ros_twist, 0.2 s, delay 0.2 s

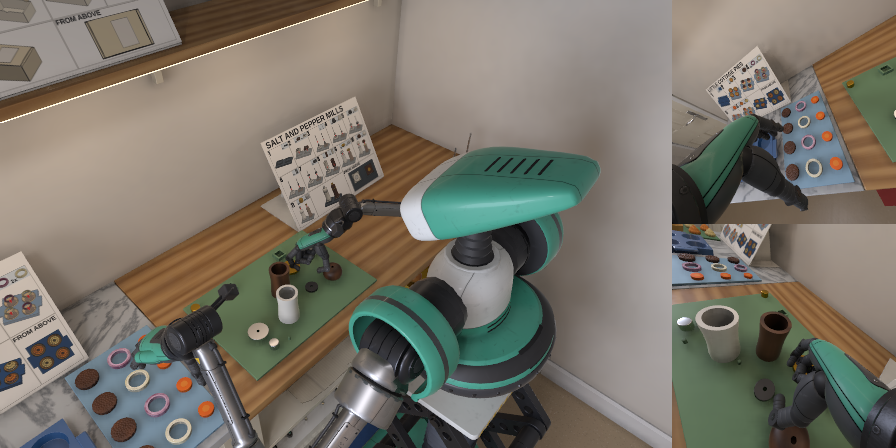R 473 21 47, -20 28 -94, 83 56 -1, 29, tips 16 17 107, 16 78 108, 6 44 74, -10 40 66, -21 39 59. L 342 480 239, 0 0 -100, -96 -26 0, 96, tips 15 12 123, 21 -106 124, 4 -106 125, -13 -107 122, -28 -104 102. Base. Camera -231 654 1037, 52 -55 -65, -73 -69 0

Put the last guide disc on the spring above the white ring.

right_twist: {linear: {x: -0.047, y: 0.025, z: -0.086}, angular: {x: 0.00, y: 0.00, z: 0.00}}
right_gripper: {position: 0.029}
right_thumb: {thumb_x: 0.000, thumb_y: 0.000, thumb_z: 0.000}
right_index: {index_x: 0.000, index_y: 0.000, index_z: 0.000}
right_middle: {middle_x: 0.000, middle_y: 0.000, middle_z: 0.000}
right_ring: {ring_x: 0.000, ring_y: 0.000, ring_z: 0.000}
right_little: {little_x: 0.000, little_y: 0.000, little_z: 0.000}
left_twist: {linear: {x: 0.000, y: 0.000, z: 0.000}, angular: {x: 0.00, y: 0.00, z: 0.00}}
left_gripper: {position: 0.096}
left_thumb: {thumb_x: 0.000, thumb_y: 0.000, thumb_z: 0.000}
left_index: {index_x: 0.000, index_y: 0.000, index_z: 0.000}
left_middle: {middle_x: 0.000, middle_y: 0.000, middle_z: 0.000}
left_ring: {ring_x: 0.000, ring_y: 0.000, ring_z: 0.000}
left_little: {little_x: 0.000, little_y: 0.000, little_z: 0.000}
cmd_vel: {linear: {x: 0.000, y: 0.000}, angular: {z: 0.00}}
